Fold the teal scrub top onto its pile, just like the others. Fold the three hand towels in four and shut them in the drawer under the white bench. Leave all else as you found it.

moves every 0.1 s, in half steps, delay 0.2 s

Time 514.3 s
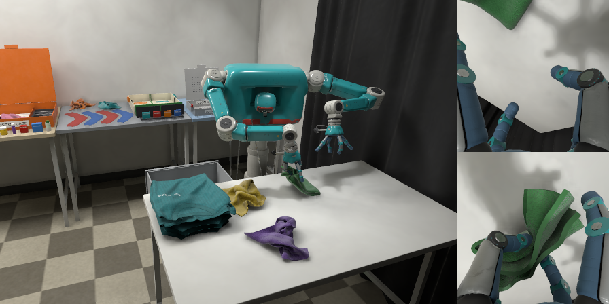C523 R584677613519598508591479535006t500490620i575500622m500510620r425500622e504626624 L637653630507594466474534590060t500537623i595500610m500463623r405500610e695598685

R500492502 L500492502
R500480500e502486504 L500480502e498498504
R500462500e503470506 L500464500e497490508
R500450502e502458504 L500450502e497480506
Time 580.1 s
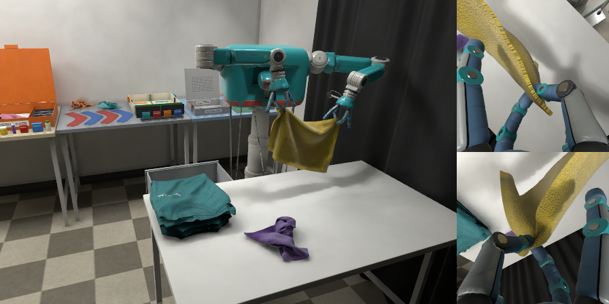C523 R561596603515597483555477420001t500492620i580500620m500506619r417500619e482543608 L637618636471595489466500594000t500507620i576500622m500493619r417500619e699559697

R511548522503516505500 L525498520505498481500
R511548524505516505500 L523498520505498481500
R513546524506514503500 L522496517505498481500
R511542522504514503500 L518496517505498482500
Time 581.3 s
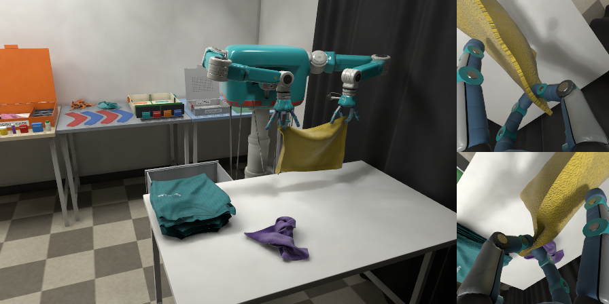C523 R567618612505599486536486408001t500492620i580500620m500506619r417500619e494555608 L648618643502600497464503593000t500507619i576500622m500493619r417500619e699556695

E501500
E512511
E537533
E565559
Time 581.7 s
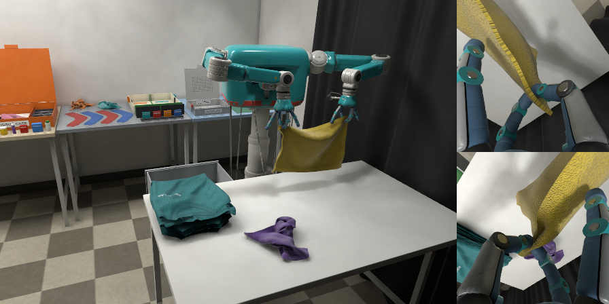C523 R567618612505599487536486408001t500492620i580500620m500506619r417500619e494555608 L648618643501600497464503593000t500507619i576500622m500493619r417500619e699556695

R500498502 E580573
E574567
E549544
L499498502
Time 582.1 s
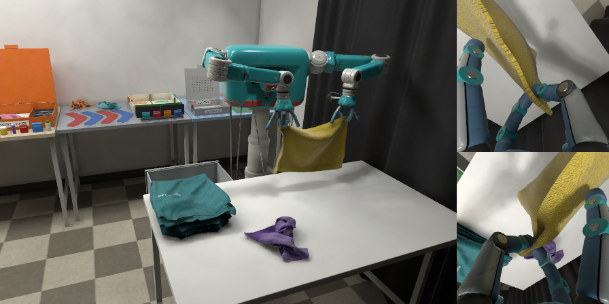C523 R567618612505599486536485408001t500492620i580500620m500506619r417500619e494555608 L648618643501600497464503593000t500507619i576500622m500493619r417500619e699556695

hold
hold
hold
hold
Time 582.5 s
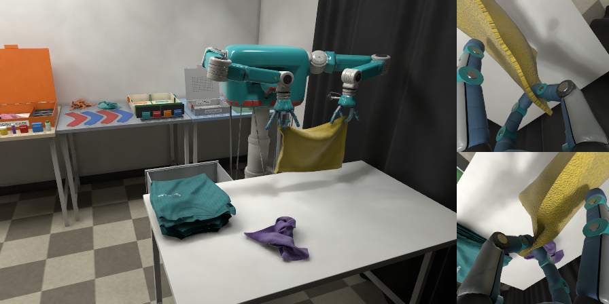C523 R567618612505599487536486408001t500492620i580500620m500506619r417500619e494555608 L648618643501600497464503593000t500507619i576500622m500493619r417500619e699556695

hold
hold
hold
hold
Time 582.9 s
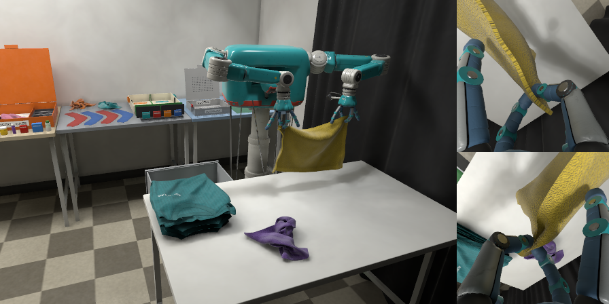C523 R567618612505599487536486408001t500492620i580500620m500506619r417500619e494555608 L648618643501600497464503593000t500507619i576500622m500493619r417500619e699556695

hold
hold
hold
hold
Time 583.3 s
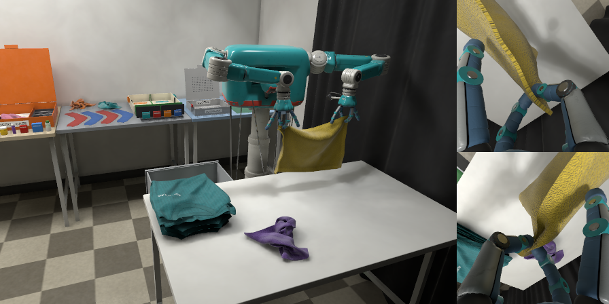C523 R567618612505599487536486408001t500492620i580500620m500506619r417500619e494555608 L648618643501600497464503593000t500507619i576500622m500493619r417500619e699556695

hold
hold
hold
hold
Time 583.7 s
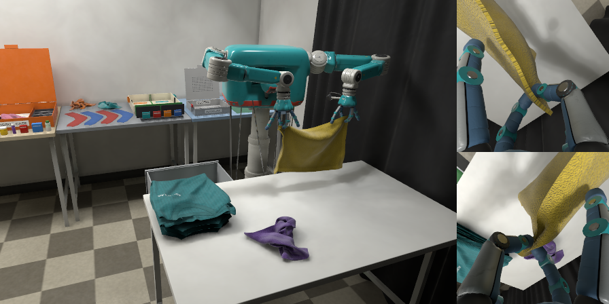C523 R567618612505599487536486408001t500492620i580500620m500506619r417500619e494555608 L648618643501600497464503593000t500507619i576500622m500493619r417500619e699556695

hold
hold
hold
hold
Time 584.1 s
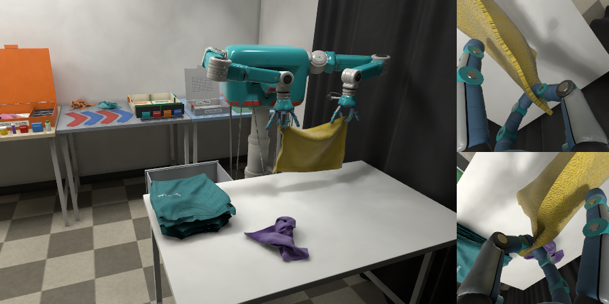C523 R567618612505599487536486408001t500492620i580500620m500506619r417500619e494555608 L648618643501600497464503593000t500507619i576500622m500493619r417500619e699556695

hold
hold
hold
hold
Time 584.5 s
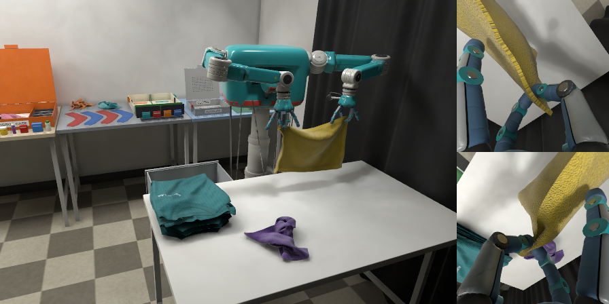C523 R567618612505599487536486408001t500492620i580500620m500506619r417500619e494555608 L648618643501600497464503593000t500507619i576500622m500493619r417500619e699556695

L499496502
R497496498502502497500 L498488499498500499500
R493496496504502493500 L495478497
R490496494504500489500 L490466494496502500500
R489494491505500484500 L486456489494504499500
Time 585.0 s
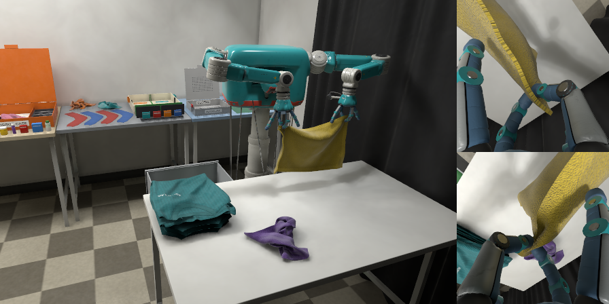C523 R566618612507599488535486407001t500492620i580500620m500506619r417500619e492555607 L648616643502600496464504593000t500507619i576500622m500493619r417500619e699556695

R486494489506502482500 L485448486492504498500
R484496488508502479500 L480442486492504498500
R487496487507500476500 L479438485492504498500
R487498487507500476500 L478438482490506497500
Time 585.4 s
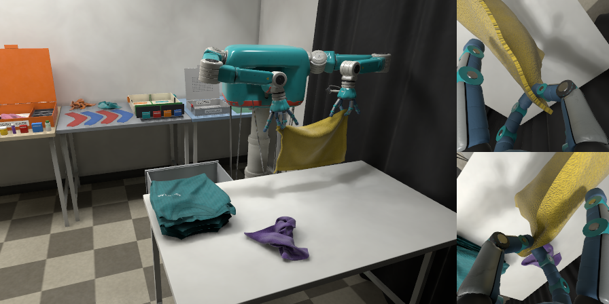C523 R564617609520598492532486406001t500492620i580500620m500506619r417500619e482558607 L644605640503600491467510594000t500507619i576500622m500493619r417500619e698553692

R488498488509502477500 L478440482490506497500
R488498488509502477500 L477440484492504498500
R490498489507502476500 L475442483492504498500
R490498489507502476500 L473442482490504497500
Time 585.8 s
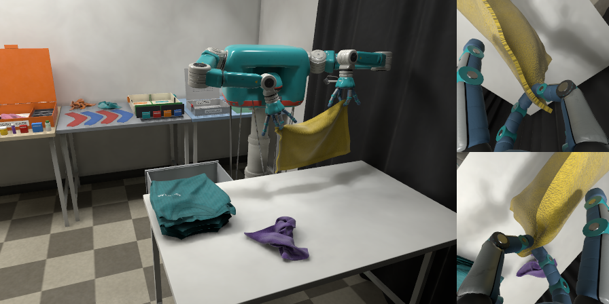C523 R561617606539592498529486405001t500492620i580500620m500506619r417500619e470563609 L639591635505599484471517594000t500507619i576500622m500493620r417500619e696551685

R490500489507500476500 L472442481490504497500
R492500490507500476500 L471444483490506497500m500525480
R492502490509502477500e463522515 L468446483490506497500e478472459
R493504491510502476500 L467446481490504497500e476460462
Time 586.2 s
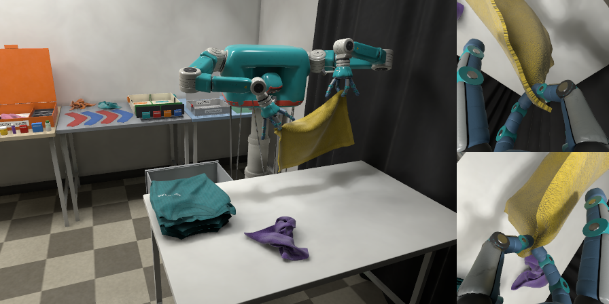C523 R560618604554584503526486404001t500492620i580500620m500506619r417500619e461569612 L633579631506597476476524594000t500507619i576500622m500493620r417500619e692548675

R492504493508502475500 L465446481490504497500e472452465
R494506494508502475500 L463448480490506497500e473452470
R496508495508500475500 L460450481490506497500e471460467
R499508495509500473500 L460452481490506497500e468462467
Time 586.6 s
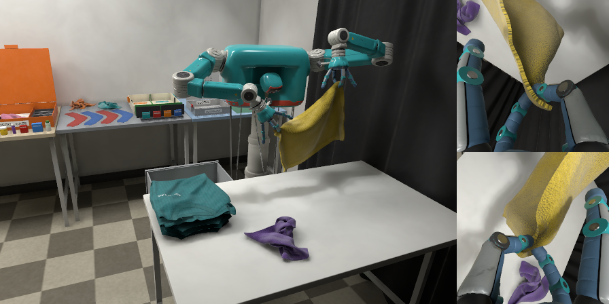C523 R559619602567574506523488403001t500492620i580500620m500506619r417500619e453575616 L626570626508595470479531593000t500507619i576500622m500493620r417500619e687538668

R499510495509502473500 L458456480490506497500e466458471
R498512496509502473500 L455458478489506498500e464462470
R499512497509502473500 L452460479488506497500e462458473
R501514498510502471500 L451462480488506497500e459458476
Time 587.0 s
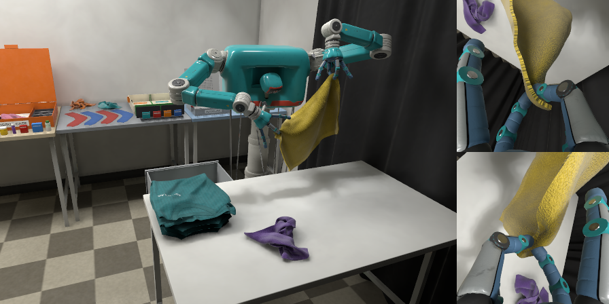C523 R559621601580559511520490402001t500492620i580500620m500506619r417500619e449585621 L617561621508593464484537591000t500507619i576500622m500493620r417500619e680530661

R503516499508502470500 L449466479489506496500
R503516499508502470500 L448470478489506496500
R504516500510502471500 L445474479488506497500e455476471
R506518501510502471500 L445476479489506498500e455464483
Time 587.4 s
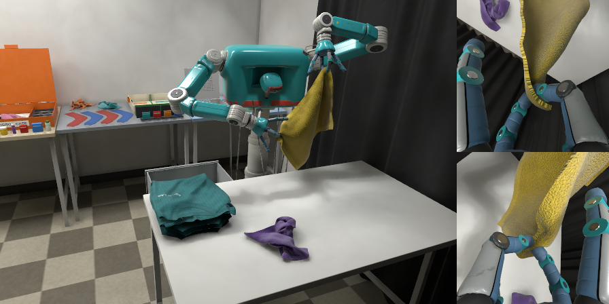C523 R560625600592537513517494402001t500492620i580500620m500506619r417500619e449598629 L605553615509589455489546588000t500507619i576500622m500493620r417500619e670523654

R505516503508502470500 L445478479488506497500e452464483
R505514503507502472500 L446480482489506496500
R505514503508502475500 L449484484490506497500
R508512502509500477500 L455488483492506498500
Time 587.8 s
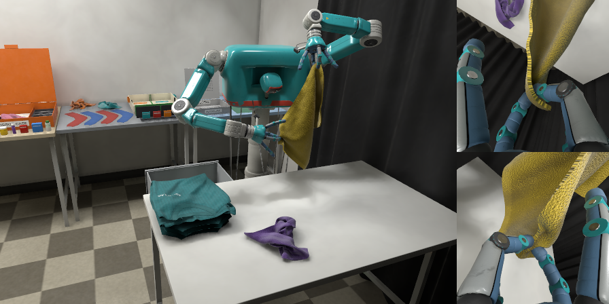C523 R561629600598515514515497401001t500492620i580500620m500506619r417500619e453612638 L593549611510584447494553584000t500507619i576500622m500493620r417500619e660516650

R505508503506500482500 L466492487494504499500
R505504503504500489500t500517488 L478494494494504499500
Rt500511493i504500498m500484489r496500497 L489494498
R501498503t500499500i511500492m500499499r491500494
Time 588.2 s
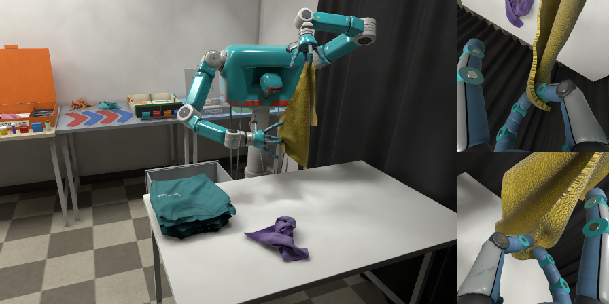C523 R562630600599504514514500401001t500492620i580500620m500506619r417500619e459619644 L587548608509582444497557582000t500507619i576500622m500493620r417500619e653515646

Rt500490503i512500492m500511504r492500494
Rt500489503m500513504r488500490
Rt500489502i509500493m500513503
Rt500495501m500507501r492500493
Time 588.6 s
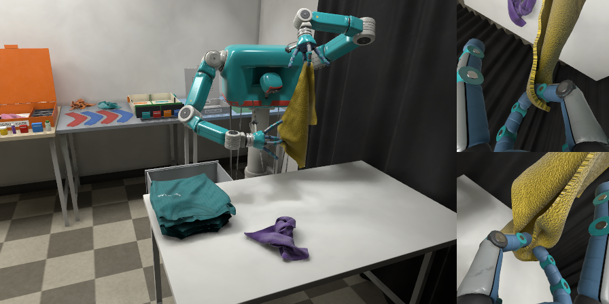C523 R562630601599504514514500401016t500485622i591500613m500514622r411500615e459619644 L586548607509582443498557582000t500507619i576500622m500493620r417500619e653515646

Rt500499500m500502500r494500494
Rt500497500m500504500
R499498502t500495500m500506500r497500497
R495498501t500496500m500504500r497500497
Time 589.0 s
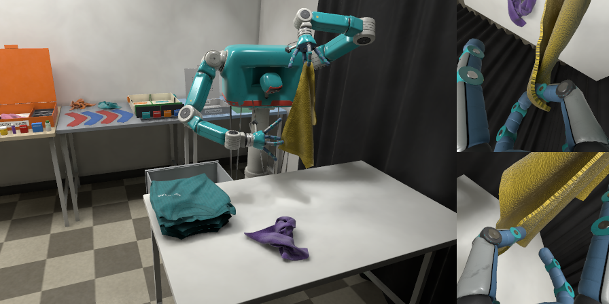C523 R562630601599504514514500401028t500479623i596500609m500520623r407500611e459619644 L586548607509582443498557582000t500507619i576500622m500493620r417500619e653515646

R487498499t500491500m500510500
R479496499t500497500m500504500
R469496498t500490500m500510500
R463496497
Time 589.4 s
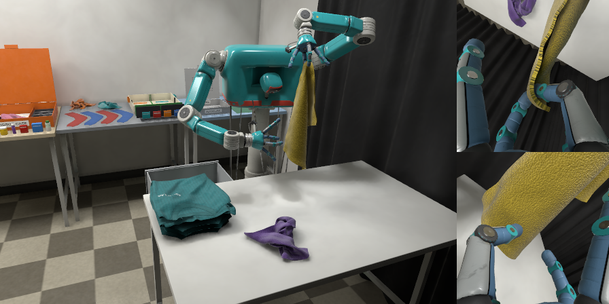C523 R559630600599504514514500401044t500471623i596500609m500529623r407500611e457619644 L586548607509582443498557582000t500507619i576500622m500493620r417500619e653515646

R461496495
R467496497
R480496498
Rm500501500
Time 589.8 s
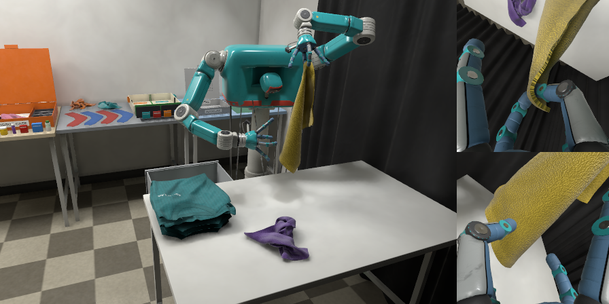C523 R552630599599504514514500401057t500465623i596500609m500535623r407500611e453618646 L586548607509582443498557582000t500507619i576500622m500493620r417500619e653515646

R499498502
hold
E499500
E486488
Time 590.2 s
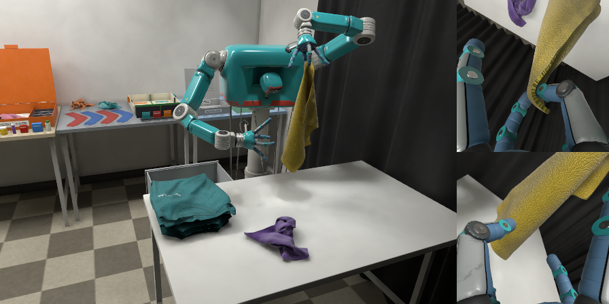C523 R551630599599504514514500401058t500464623i596500609m500536623r407500611e452618646 L586548607509582443498557582000t500507619i576500622m500493620r417500619e653515646

E460464
E433439
E419426
E428434
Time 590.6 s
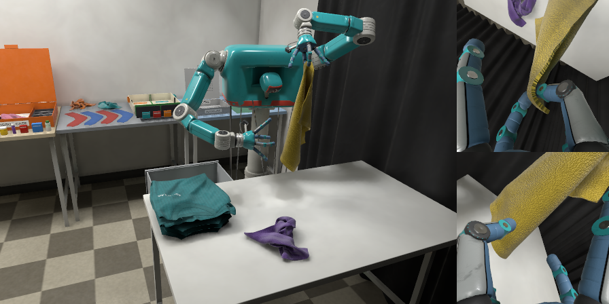C523 R551630599599504514514500401058t500464623i596500609m500536623r407500611e452618646 L586548607509582443498557582000t500507619i576500622m500493620r417500619e653515646

E454458
hold
hold
hold
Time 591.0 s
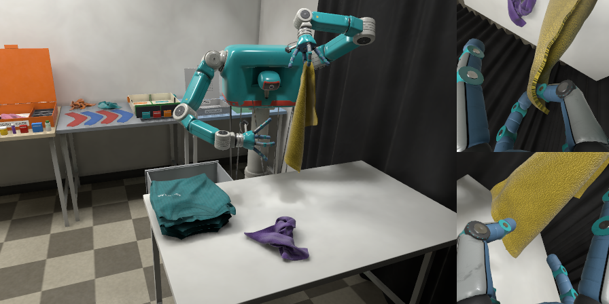C523 R551630599599504514514500401058t500464623i596500609m500536623r407500611e452618646 L586548607509582443498557582000t500507619i576500622m500493620r417500619e653515646

hold
hold
hold
hold
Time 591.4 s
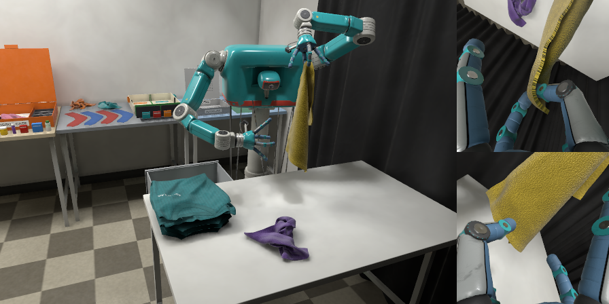C523 R551630599599504514514500401058t500464623i596500609m500536623r407500611e452618646 L586548607509582443498557582000t500507619i576500622m500493620r417500619e653515646

hold
hold
hold
hold
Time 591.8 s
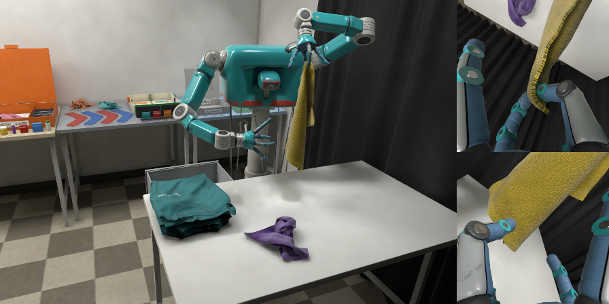C523 R551630599599504514514500401058t500464623i596500609m500536623r407500611e452618646 L586548607509582443498557582000t500507619i576500622m500493620r417500619e653515646

hold
hold
hold
hold
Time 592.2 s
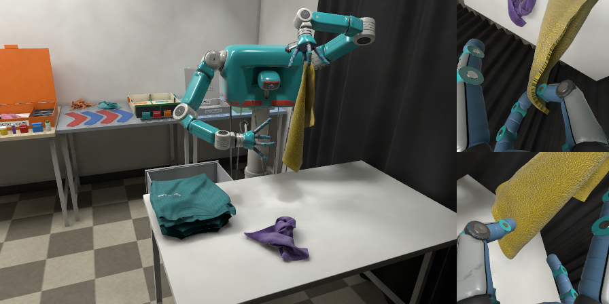C523 R551630599599504514514500401058t500464623i596500609m500536623r407500611e452618646 L586548607509582443498557582000t500507619i576500622m500493620r417500619e653515646

hold
hold
hold
hold
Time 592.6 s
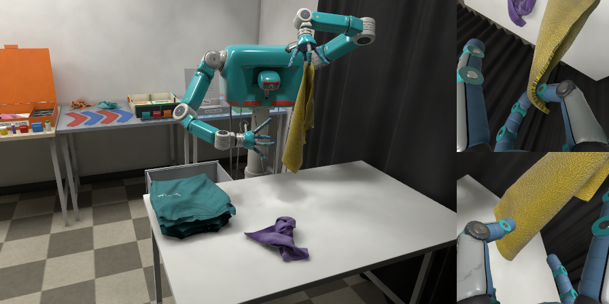C523 R551630599599504514514500401058t500464623i596500609m500536623r407500611e452618646 L586548607509582443498557582000t500507619i576500622m500493620r417500619e653515646

hold
hold
hold
hold
